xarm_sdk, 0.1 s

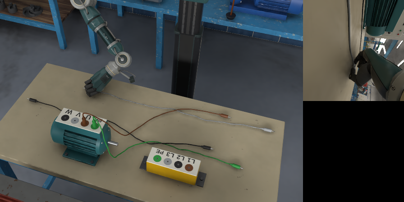R 419 -369 2, 1 -79 -62, 100 -1 2, 2, tips 17 34 106, 18 60 107, 6 43 73, -10 40 64, -21 39 58. Base. Camera 1405 207 1163, -64 -18 -75, -27 96 0
arm.set_servo_cartesian([418.9, -368.6, 2.4, 178.5, 51.8, 88.5])
arm.set_gripper_position(22)
arm.move_thumb(17.0, 34.1, 105.5)
arm.move_index(18.2, 59.7, 107.3)
arm.move_middle(6.3, 43.4, 72.7)
arm.move_ring(-9.6, 40.4, 64.5)
arm.move_little(-21.0, 38.9, 58.5)
base.move(0.0, 0.0, 0.0)

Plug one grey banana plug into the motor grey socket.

arm.set_servo_cartesian([416.3, -368.4, 0.6, 179.2, 51.8, 89.1])
arm.set_gripper_position(0)
arm.move_thumb(18.0, 39.1, 103.5)
arm.move_index(19.0, 54.0, 105.4)
arm.move_middle(6.3, 43.4, 69.7)
arm.move_ring(-9.6, 40.4, 61.5)
arm.move_little(-20.0, 38.9, 55.5)
base.move(-0.1, 0.0, 0.0)
